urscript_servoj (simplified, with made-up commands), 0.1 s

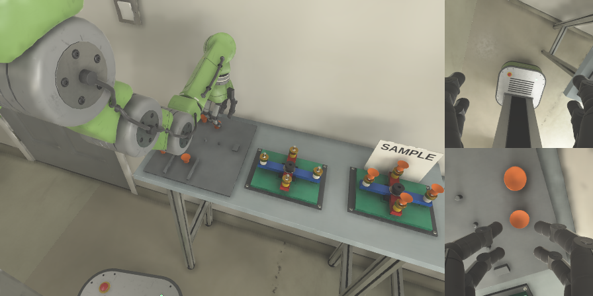R joints 13 28 3 73 131 132 149, 570 -314 69, 0 -1 -100, 86 -51 0, 38, tips 19 -27 147, 18 27 147, -18 27 147, -18 -27 147. L joints -17 -34 82 66 117 151 -126, 416 94 168, 0 0 -100, 17 -98 0, 126, tips 18 74 147, 18 -74 147, -18 -74 147, -18 74 147. Torso joints 817. Base. Camera -157 -431 721, 67 10 -74, 15 -99 0
right: servoj([0.2292, 0.4952, 0.0479, 1.2801, 2.2916, 2.3002, 2.6089])
right: rq_move(178)
right: set_thumb([0.019, -0.027, 0.147])
right: set_index([0.018, 0.027, 0.147])
right: set_middle([-0.018, 0.027, 0.147])
right: set_ring([-0.018, -0.027, 0.147])
left: servoj([-0.2997, -0.5924, 1.4353, 1.1481, 2.0423, 2.6411, -2.1959])
left: rq_move(0)
left: set_thumb([0.018, 0.074, 0.147])
left: set_index([0.018, -0.074, 0.147])
left: set_middle([-0.018, -0.074, 0.147])
left: set_ring([-0.018, 0.074, 0.147])
set_torso([0.817])
set_base([0.000, 0.000, 0.0000])

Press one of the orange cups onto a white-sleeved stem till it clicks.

right: servoj([0.2379, 0.5109, 0.0022, 1.2391, 2.3808, 2.1799, 2.6798])
right: rq_move(177)
right: set_thumb([0.019, -0.028, 0.147])
set_base([0.000, 0.000, -0.0001])
